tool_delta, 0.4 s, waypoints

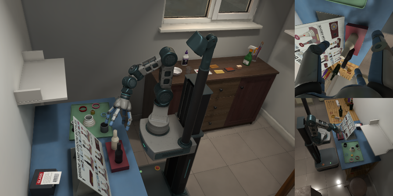R -95 1002 1057, -21 80 -57, 94 0 -34, 116, tips 0 -70 163, 108 0 150, 0 65 163, -108 0 150. Base. Camera 1211, 5 60 80, 100 -8 0

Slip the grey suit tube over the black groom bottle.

R500501500500499500545t500476495i486500507m500528494r514500507 B500500500
